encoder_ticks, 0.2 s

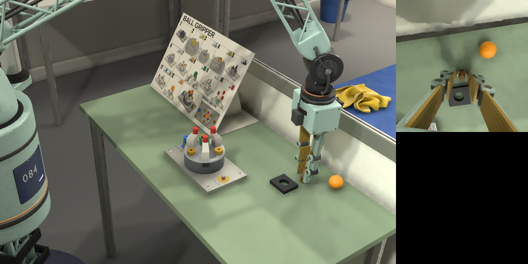R joints -19 56 91 0 33 -15, 841 284 800, 0 0 -100, 56 -83 0, 34. Torso joints 157. Base. Camera 865 -923 1693, -23 80 -55, 96 28 1
1828,2688,3080,2048,2422,1883,34,157,0,0,2048

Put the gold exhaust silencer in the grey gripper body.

1828,2689,3080,2048,2423,1883,0,157,0,0,2048
